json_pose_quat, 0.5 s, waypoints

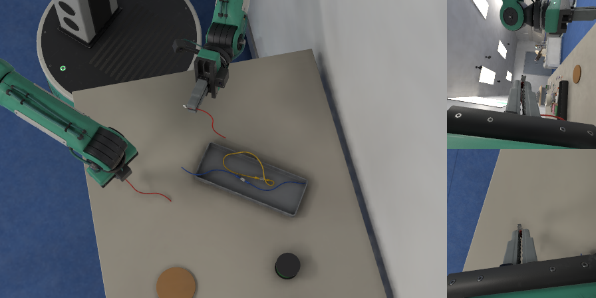R 471 -571 55, -4 11 -99, 20 97 10, 4. L 563 -391 207, 20 -96 19, 18 -15 -97, 4. Camera 946 -980 1703, -17 33 -93, 84 53 4
{"right": {"position": [0.471, -0.571, 0.055], "rotation": [0.026, -0.100, -0.993, -0.054], "gripper": 0.004}, "left": {"position": [0.563, -0.391, 0.207], "rotation": [0.137, -0.019, 0.637, -0.758], "gripper": 0.004}}

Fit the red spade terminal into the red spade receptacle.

{"right": {"position": [0.478, -0.557, 0.097], "rotation": [0.154, -0.377, -0.900, -0.153], "gripper": 0.000}, "left": {"position": [0.563, -0.391, 0.206], "gripper": 0.000}}
